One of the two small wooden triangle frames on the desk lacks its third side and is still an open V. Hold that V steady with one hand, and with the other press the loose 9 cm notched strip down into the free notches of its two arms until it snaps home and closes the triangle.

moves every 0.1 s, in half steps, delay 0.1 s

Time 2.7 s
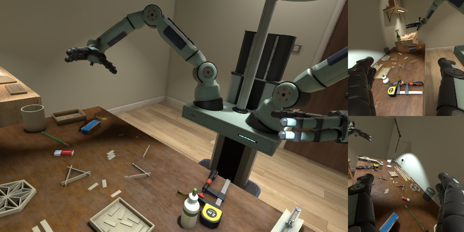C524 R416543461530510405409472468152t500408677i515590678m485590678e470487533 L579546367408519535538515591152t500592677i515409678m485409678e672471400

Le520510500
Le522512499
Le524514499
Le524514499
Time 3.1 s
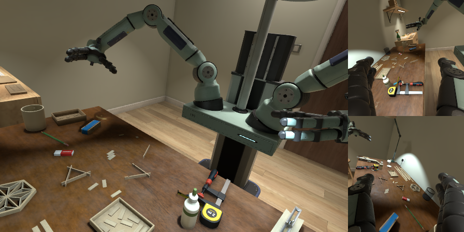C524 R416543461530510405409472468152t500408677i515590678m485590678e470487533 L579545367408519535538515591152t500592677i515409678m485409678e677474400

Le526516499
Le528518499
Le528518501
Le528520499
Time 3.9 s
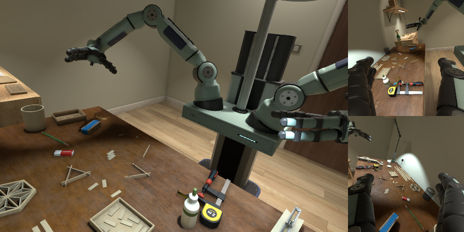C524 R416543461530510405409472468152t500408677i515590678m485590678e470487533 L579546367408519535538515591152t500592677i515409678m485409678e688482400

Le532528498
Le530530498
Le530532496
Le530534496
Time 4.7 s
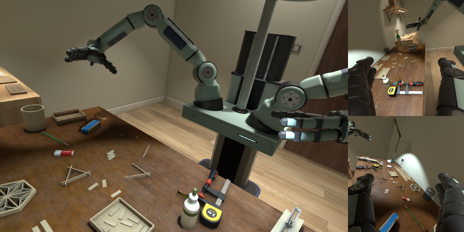C524 R416543461530510405409472468152t500408677i515590678m485590678e470487533 L579546367408519535538515591152t500592677i515409678m485409678e701495398

Le526538497
Le524540495
Le522540495
Le522542495
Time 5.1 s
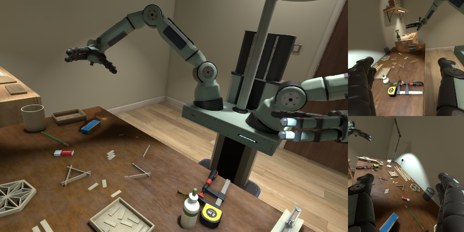C524 R416543461530510405409472468152t500408677i515590678m485590678e470487533 L579546367408519535538515591152t500592677i515409678m485409678e707504397

R506500497504502500500t500504500i500497500m500497500 L496500500500498500500t500496500i500504500m500504500
R513502492508504499500t500507500i500493500m500493500 L492502503502494498500t500493500i500508500m500508500e507504505
R522504485516506500500t500510500i500490500m500490500 L484504504501486496500t500490500i500510500m500510500e504488514
R532508480524510499500t500510500i500489500m500489500 L475508507501480494500t500489500i500510500m500510500e500478518
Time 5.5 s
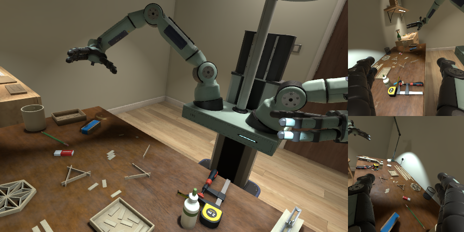C524 R418543460529512405409473469152t500412677i515587679m485587679e472485532 L578546367408520533536515592152t500588677i515414678m485414678e709509397

R545512472528512499500t500509500i500490500m500490500 L467512508503476492500t500491500i500510500m500510500e496474517
R554518465532514500500t500507500i500489500m500489500 L459516509503474492500t500492500i500509500m500509500
R562524460534514500500t500506499i500490499m500490499 L451520510503472492500t500494500i500504500m500504500
R569528457534514500500t500506499i500490499m500490499 L445526513503472492500t500499500i500499500m500499500
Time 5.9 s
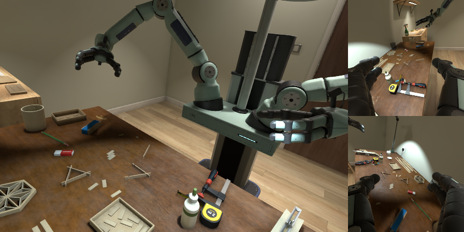C524 R426546454521530407406480472127t500424677i515573679m485573679e483473530 L571548368405524519522511597127t500576677i515426678m485426678e709505400

R571532455532514498500t500507500i500490500m500490500 L445528513503472492500t500498502i500506501m500506501
R569534455532514498500t500507500i500489500m500489500 L445528511503474492500t500503500i500501500m500501500
R567536458532512500500t500508500i500488500m500488500 L446530507503474492500t500499499i500502499m500502499
R567538456532512500500t500508500i500488500m500488500 L446532501503474490500t500496499i500501500m500501500
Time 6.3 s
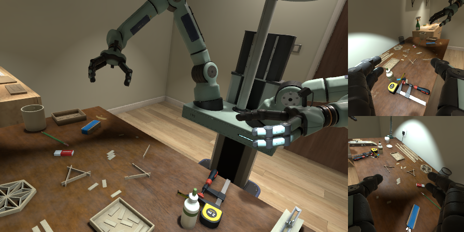C524 R441554444512551415403487478107t500431677i515561678m485561678e497463531 L559554370404529501503508600121t500574678i515430679m485430679e706506395

R565542456532512500500t500509500i500488499m500488499 L443532497503474490500t500500499i500499499m500499499e454526435
R563544458532514500500t500509500i500488493m500488493 L439530491503474492500t500498500i500502500m500502500e437524429
R561546458532514498500t500509500i500488488m500488488 L438530487503474492500t500500499i500499500m500499500e427524426
R556544461530512498500t500509500i500489485m500489485 L442532489503474492500t500499500e419522429
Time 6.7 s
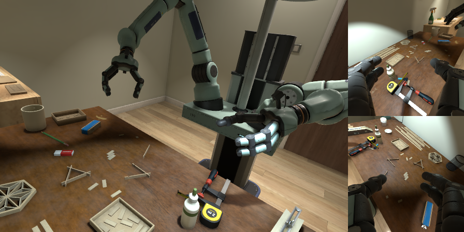C524 R455563436505569428401492485082t500442677i515546676m485546676e504459530 L547561369408536484485506599120t500573677i515430678m485430678e696512381

R550542464528510499500t500509498i500490488m500490488 L445532495503476492500i500499500m500499500e412518436
R548542468526510499500t500510492i500490493m500490493 L448532500503478492500e408516443
R545542470524510499500t500511487i500490497m500490497 L452534506503480492500
R543542471524512499500t500511484i500490499m500490499 L457534509501480492500
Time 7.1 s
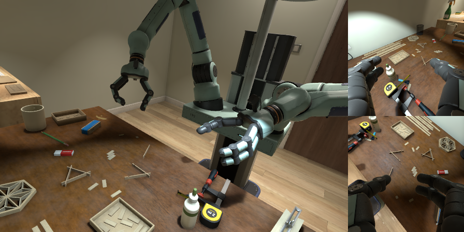C524 R466573428501582443400496492056t500453674i515532661m485532661e506458522 L535568367414541470469504595120t500572677i515429678m485429678e679518368

R541546471524512499500t500510489e517500425 L461538513501480492500
R541548471526512499500t500509494i500495500m500495500e517504421 L466540516503478492500
R539552471528512499500t500508498i500495500m500495500e525510408 L470542520503476492500
R539554471530512498500t500507500 L477544523503476492500
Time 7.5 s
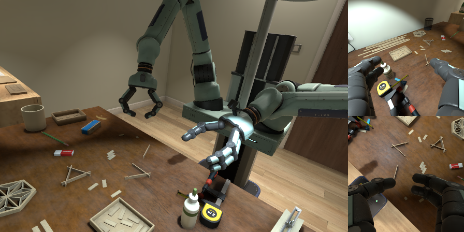C524 R475583422498591459400497499033t500467659i515522660m485522660e509458506 L527576369421546459456505590120t500572677i515429678m485429678e658521359

R535554476532514500500t500505500 L485544524503474492500e385512486
R530552478532514500500t500506500 L493540523503472490500e388508492
R522550483530514500500t500505500 L496536521503474490500e397500500
R514546486526512499500t500505500 L500532516503476490500
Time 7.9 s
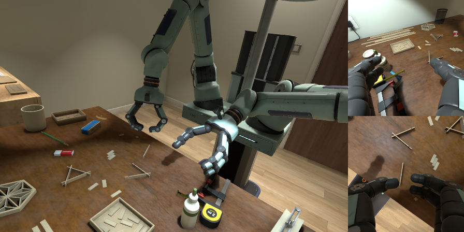C524 R482593418496597478400497507023t500473658i515519660m485519660e519463483 L524584373431550448442505582120t500572677i515429678m485429678e635524356

R511538491522510499500t500501500i500499500m500499500 L501528510503478492500
R507532495518508500500t500503498i500497499m500497499 L501524508503480494500
R506526497512504499500t500500499i500501500m500501500 L503518506503486494500
R502520498506502499500t500501501 L502512504501490496500
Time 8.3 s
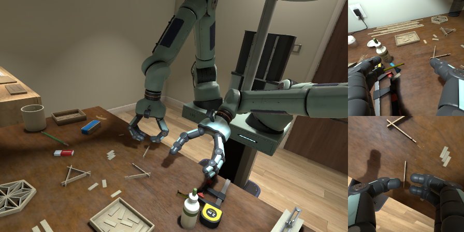C524 R485603416495600498401496516017t500478658i515518659m485518659e525470467 L524592376445556438429507570120t500572677i515429678m485429678e619523357

R500512498t500501501i500502501m500502501 L502506502500494498500
Rt500501501
L500500500
hold
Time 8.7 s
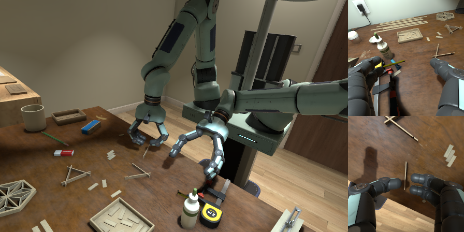C524 R485606415496600501401496517017t500479659i515519660m485519660e525472464 L525593376449557436426508566120t500572677i515429678m485429678e615522359

hold
R500512502
R498524502
R498534502
R498536500
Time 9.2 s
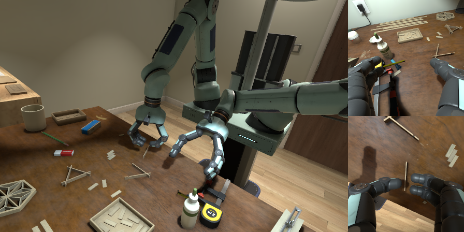C524 R485608415496600500401496516017t500479659i515519660m485519660e524473463 L525593376449557436426508567120t500572677i515429678m485429678e615522359

R500530500
R500522500500502500500
R500512502
R500504500500500500500
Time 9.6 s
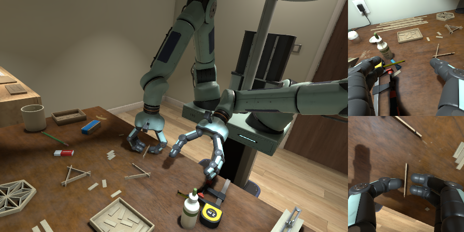C524 R485615416496600501402496517017t500480659i515519660m485519660e523477459 L525594376449557436426508567120t500572677i515429678m485429678e615522359

hold
hold
R500502500
R500506500
R500510500
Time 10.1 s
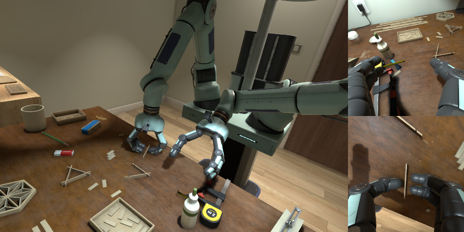C524 R485616416496600501402496517017t500480659i515519660m485519660e522477459 L525594376449557436426508567120t500572677i515429678m485429678e615522359

R500510500
R500500500
R498498500
Rt500499501
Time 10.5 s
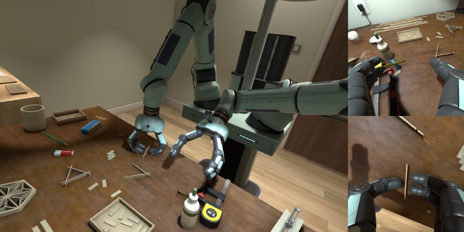C524 R485617415496600501402496517017t500480658i515519660m485519660e522478459 L525594376449557436426508567120t500572677i515429678m485429678e615522359

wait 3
Rt500501501i500499500m500499500
Rt500505500i500495500m500495500
hold
Rt500504500i500495500m500495500
Rt500503500i500495500m500495500
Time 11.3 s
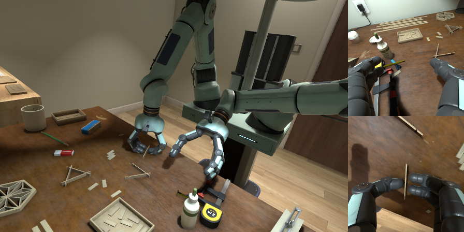C524 R485617415496600501402496517009t500484658i515515660m485515660e522478459 L525594376449557436426508567120t500572677i515429678m485429678e615522359

Rt500503500i500495500m500495500
Rt500503500i500495500m500495500
Rt500504500i500495500m500495500
Rt500504500i500496500m500496500
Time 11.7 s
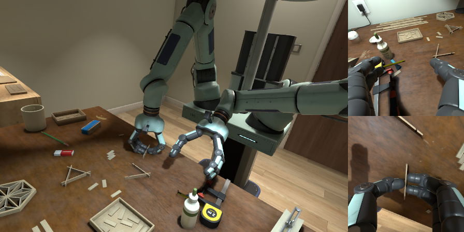C524 R485617415496600501402496517001t500487659i515510660m485510660e522478459 L525594376449557436426508567120t500572677i515429678m485429678e615522359

Rt500501499i500498499m500498499
Rt500504496i500496497m500496497
Rt500507494i500494495m500494495
Rt500507495m500495496
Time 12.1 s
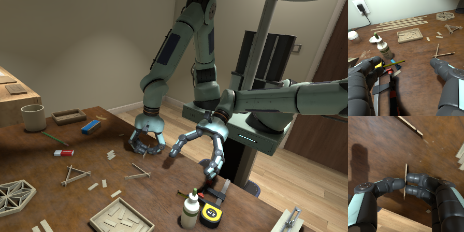C524 R485617416496600501402496517000t500488658i515509660m485509660e522478459 L525594376449557436426508567120t500572677i515429678m485429678e615522359

R500498500t500508496i500494497m500494497
R499486494t500507497
R496474486
R492466465
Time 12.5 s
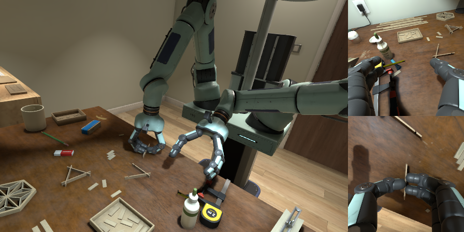C524 R485615415496600501402496517000t500488658i515508659m485508659e522477459 L525594376449557436426508567120t500572677i515429678m485429678e615522359

R487464443500498500500 L498500500
R483474428 L490506501
R480486422500498500500 L478512505
R480496420500498500500 L463518509
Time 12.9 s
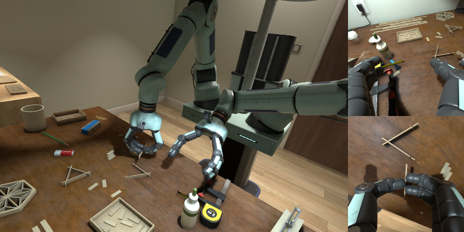C524 R482608402496600501401496516000t500488658i515508660m485508660e524479457 L524594377449557436426508567120t500572677i515429678m485429678e614522359

R480502420500496500500 L449524510e448530506
R482510432 L443526509e443538511
R485516443498498500500 L441528509e447538511
R491518463 L440526507500500500500e453536510
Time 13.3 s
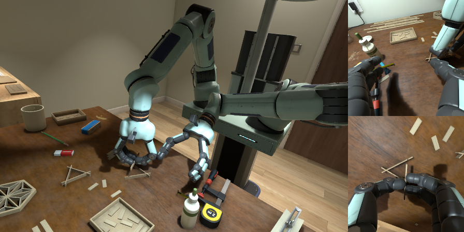C524 R478609386496600502401496514000t500488658i515508660m485508660e522490448 L513600378449557435426509566120t500572677i515429678m485429678e604527360

R496516480 L442526503e459534509
R499510492 L450524500e465528510
L457518497e475526507
R500500500 L471514495e488520501
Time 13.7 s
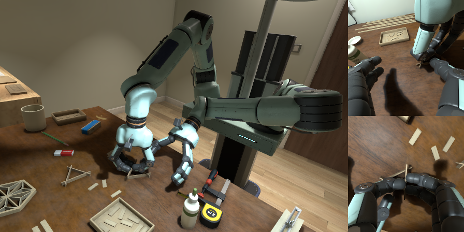C524 R477612382496600501401496514000t500488658i515508660m485508660e520495445 L501605379450557435425509566120t500572677i515429678m485429678e594534363

L483510494
L492506497
hold
hold
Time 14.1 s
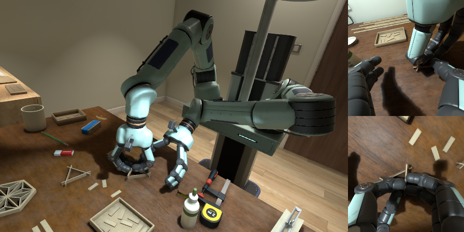C524 R477612382496600501401496514000t500488658i515508660m485508660e520495445 L497607378449557435425509566120t500572677i515429678m485429678e592537363

hold
R496504500 L498504498
R492506501500500502500 L496508499
R494506501 L498512500502500500500
L500514502
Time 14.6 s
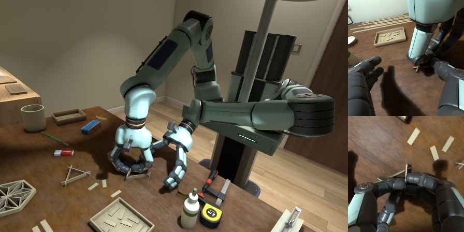C524 R476613382495600501401495514000t500488658i515508660m485508660e520495444 L497608378449557436426509566120t500572677i515429678m485429678e591538363

L502514502
R500500500 L504514501
L504514503
Lt500501500
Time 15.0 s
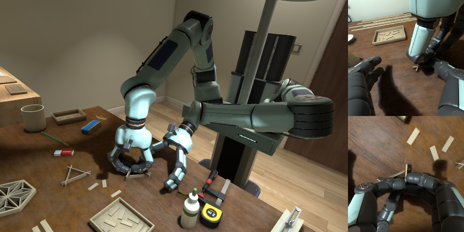C524 R476613382495600501401495514000t500488658i515508660m485508660e520495444 L497609378449557436425507566120t500572677i515429678m485429678e591539363

hold
hold
R500500502500504498500
R502500504500508498500 L502510502
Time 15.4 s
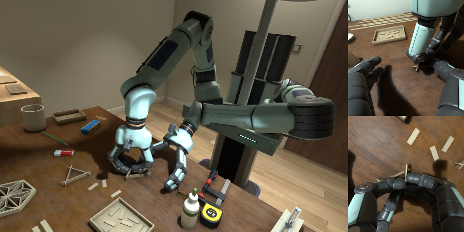C524 R476613382495600501401495514000t500488658i515508660m485508660e520496444 L497610378448557436425506566120t500572677i515429678m485429678e592540363

R500500504500508498500
hold
R500500500500500500500
R500500500
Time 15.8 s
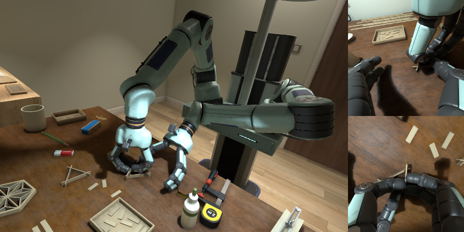C524 R476613383496600501402496518000t500488658i515508660m485508660e520495444 L497610378448557436425506566120t500572677i515429678m485429678e592540363

hold
hold
R500504500 Lt500502499
R500508500500498500500
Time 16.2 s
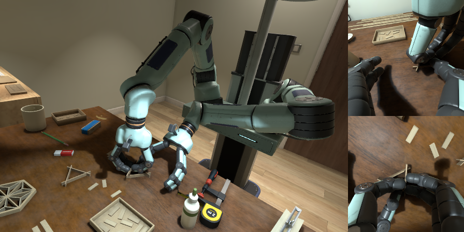C524 R476613383496600501402496518000t500488658i515508660m485508660e520495444 L497610378448557436425506566120t500572677i515429678m485429678e592540363

hold
R500502500 L502508502497502494500t500501500
hold
R502502500
hold
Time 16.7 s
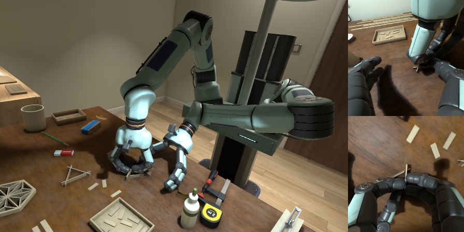C524 R476614383496600501402496517000t500488658i515508660m485508659e520496444 L497610378448557436425506566121t500573676i515429678m485429678e592540363

R502502500
R502502500 Lt500500501
hold
R502502500
R502502500
R502502500
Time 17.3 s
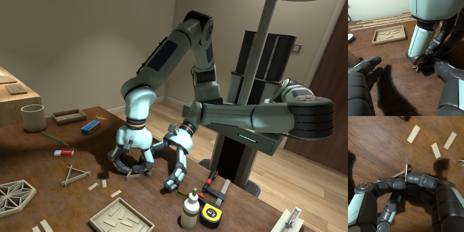C524 R477614383496600501402496517000t500488658i515508660m485508660e520495444 L497610378448557436425506566120t500572677i515429678m485429678e592540363

hold
hold
R498502500
hold
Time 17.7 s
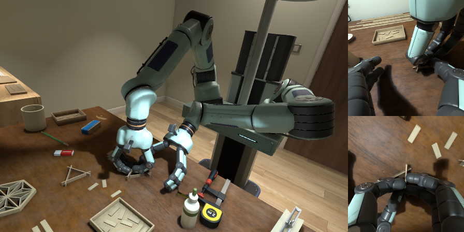C524 R477614383496600500402496517000t500488658i515508659m485509660e520495444 L497610378448557436425506566120t500572677i515429678m485429678e592540363

hold
hold
Lt500500499
R502500500500498498500
R502502500
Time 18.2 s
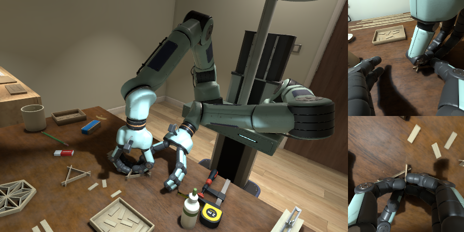C524 R477614383496600500402496517000t500488658i515508659m485509660e520495444 L497610378448557436425506566120t500572677i515429678m485429678e592540363

hold
hold
hold
R500502498 Lt500500501
